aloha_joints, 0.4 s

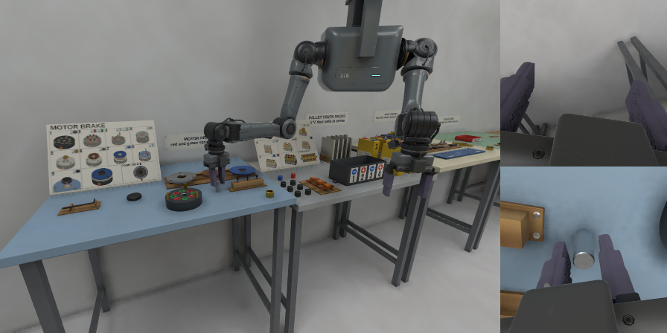R joints 11 10 51 83 -14 -98 -87, 359 -601 884, 0 0 -100, 76 -65 0, 31. L joints 26 -10 -26 75 13 -102 14, 534 25 944, 0 0 -100, 0 -100 0, 94. Torso joints 552. Base. Camera 1236 -384 1238, -95 -9 -31, -10 100 0
[0.447, -0.171, -0.449, 1.305, 0.233, -1.785, 0.248, 1.00, 0.188, 0.182, 0.883, 1.446, -0.239, -1.710, -1.518, 0.33, 0.552, 0.000, 0.000, 0.000]

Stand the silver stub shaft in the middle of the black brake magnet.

[0.447, -0.171, -0.449, 1.305, 0.233, -1.785, 0.248, 1.00, 0.192, 0.181, 0.886, 1.461, -0.240, -1.727, -1.519, 0.11, 0.552, 0.000, 0.000, 0.000]
